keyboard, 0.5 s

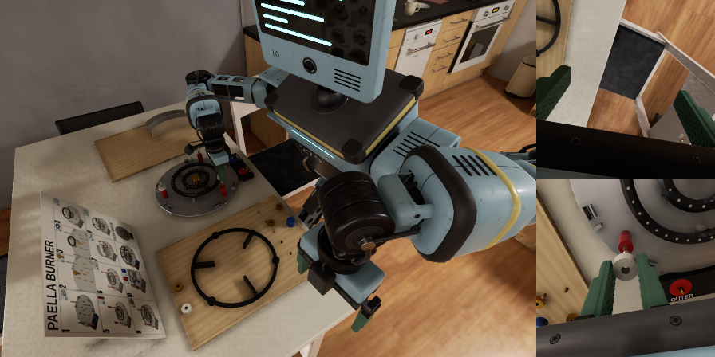R -180 698 743, 1 100 0, -46 1 89, 24. L 93 461 206, 0 100 0, 62 0 -79, 110. Base. Camera 815, -1 70 72, 100 1 0

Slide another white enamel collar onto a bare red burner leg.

R> f11 w1 x24
